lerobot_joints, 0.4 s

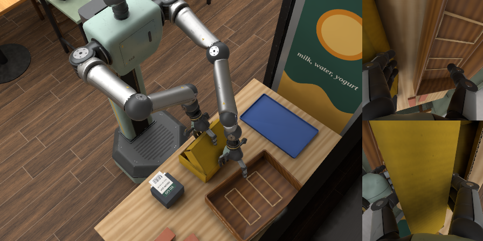R joints 98 6 -121 103 -61 -28 4, 555 1 162, 50 2 -87, -87 -3 -50, 63, tips 0 -39 144, 23 42 147, 0 42 146, -23 42 146. L joints 86 -2 -125 46 -43 12 -31, 721 -3 99, 27 -17 -95, 96 0 27, 110, tips 0 65 145, 23 -63 146, 0 -63 147, -23 -63 147. Torso joints 796. Base. Camera 1070 -594 1646, -40 34 -85, 71 70 -5
{"right_j1.pos": 98.4, "right_j2.pos": 5.7, "right_j3.pos": -120.6, "right_j4.pos": 102.7, "right_j5.pos": -61.2, "right_j6.pos": -28.1, "right_j7.pos": 3.8, "right_grip.pos": 50, "right_thumb_x.pos": 0.0, "right_thumb_y.pos": -38.8, "right_thumb_z.pos": 143.9, "right_index_x.pos": 23.0, "right_index_y.pos": 41.9, "right_index_z.pos": 146.5, "right_middle_x.pos": 0.0, "right_middle_y.pos": 41.5, "right_middle_z.pos": 145.9, "right_ring_x.pos": -23.0, "right_ring_y.pos": 41.7, "right_ring_z.pos": 146.0, "left_j1.pos": 86.3, "left_j2.pos": -2.1, "left_j3.pos": -125.1, "left_j4.pos": 46.3, "left_j5.pos": -43.0, "left_j6.pos": 12.3, "left_j7.pos": -31.2, "left_grip.pos": 87, "left_thumb_x.pos": 0.0, "left_thumb_y.pos": 64.6, "left_thumb_z.pos": 145.1, "left_index_x.pos": 23.0, "left_index_y.pos": -63.5, "left_index_z.pos": 146.3, "left_middle_x.pos": 0.0, "left_middle_y.pos": -62.9, "left_middle_z.pos": 147.1, "left_ring_x.pos": -23.0, "left_ring_y.pos": -63.1, "left_ring_z.pos": 147.0, "t1.pos": 795.5, "forward.pos": 0.0, "left.pos": 0.0, "turn_left.pos": 0.0}

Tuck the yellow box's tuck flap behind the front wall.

{"right_j1.pos": 100.0, "right_j2.pos": 5.3, "right_j3.pos": -120.1, "right_j4.pos": 105.1, "right_j5.pos": -63.0, "right_j6.pos": -26.9, "right_j7.pos": 6.6, "right_grip.pos": 60, "right_thumb_x.pos": 0.0, "right_thumb_y.pos": -45.8, "right_thumb_z.pos": 144.9, "right_index_x.pos": 23.0, "right_index_y.pos": 51.3, "right_index_z.pos": 146.6, "right_middle_x.pos": 0.0, "right_middle_y.pos": 46.4, "right_middle_z.pos": 147.1, "right_ring_x.pos": -23.0, "right_ring_y.pos": 47.4, "right_ring_z.pos": 147.0, "left_j1.pos": 86.2, "left_j2.pos": -2.1, "left_j3.pos": -125.2, "left_j4.pos": 46.1, "left_j5.pos": -42.9, "left_j6.pos": 12.4, "left_j7.pos": -31.3, "left_grip.pos": 88, "left_thumb_x.pos": 0.0, "left_thumb_y.pos": 64.3, "left_thumb_z.pos": 145.1, "left_index_x.pos": 23.0, "left_index_y.pos": -63.5, "left_index_z.pos": 146.3, "left_middle_x.pos": 0.0, "left_middle_y.pos": -62.8, "left_middle_z.pos": 147.1, "left_ring_x.pos": -23.0, "left_ring_y.pos": -63.1, "left_ring_z.pos": 146.5, "t1.pos": 795.7, "forward.pos": -0.1, "left.pos": 0.0, "turn_left.pos": 0.0}
